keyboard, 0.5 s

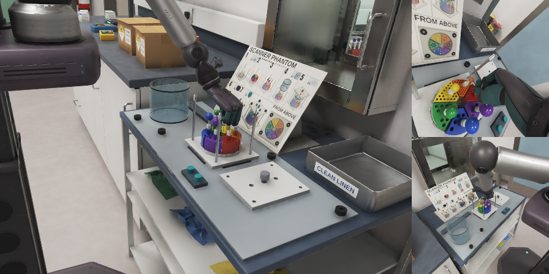R 92 434 943, 0 100 0, 88 0 -47, 0, tips 35 65 102, 20 41 69, 6 40 69, -10 38 59, -22 38 55. Base. Camera 1317, 3 44 90, 100 -6 0

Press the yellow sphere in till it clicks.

> a2 r13 w66 q5 index 0 0 -4 middle -1 0 -6
